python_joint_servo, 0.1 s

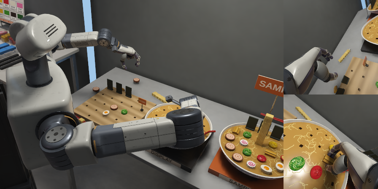R joints 102 22 -122 83 83 -32 40, 649 -42 103, -3 3 -100, 86 52 -1, 28, tips 15 24 124, 24 67 125, 7 67 125, -10 43 56, -22 42 51. L joints 48 84 -39 117 66 -59 33, 532 391 233, 18 -1 -98, -98 6 -18, 52, tips 15 -13 124, 24 -80 126, 6 -80 125, -10 -40 66, -22 -40 59. Torso joints 696. Base. Camera 44 -757 888, 36 74 -56, 91 -42 3
right.servo_j([1.783, 0.392, -2.131, 1.455, 1.446, -0.559, 0.694])
right.gripper.move(0.028)
right.move_thumb(0.015, 0.024, 0.124)
right.move_index(0.024, 0.067, 0.125)
right.move_middle(0.007, 0.067, 0.125)
right.move_ring(-0.010, 0.043, 0.056)
right.move_little(-0.022, 0.042, 0.051)
left.servo_j([0.832, 1.463, -0.676, 2.048, 1.158, -1.023, 0.580])
left.gripper.move(0.052)
left.move_thumb(0.015, -0.013, 0.124)
left.move_index(0.024, -0.080, 0.126)
left.move_middle(0.006, -0.080, 0.125)
left.move_ring(-0.010, -0.040, 0.066)
left.move_little(-0.022, -0.040, 0.059)
torso.move(0.696)
base.move(0.000, 0.000, 0.000)

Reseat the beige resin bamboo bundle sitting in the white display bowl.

right.servo_j([1.811, 0.410, -2.110, 1.470, 1.480, -0.590, 0.665])
right.gripper.move(0.034)
right.move_thumb(0.015, 0.021, 0.125)
right.move_index(0.024, 0.070, 0.125)
right.move_middle(0.007, 0.071, 0.125)
right.move_ring(-0.010, 0.042, 0.057)
right.move_little(-0.022, 0.042, 0.050)
left.servo_j([0.773, 1.685, -0.701, 2.056, 1.328, -0.866, 0.508])
left.move_thumb(0.015, -0.014, 0.124)
left.move_index(0.024, -0.081, 0.126)
left.move_ring(-0.010, -0.040, 0.065)
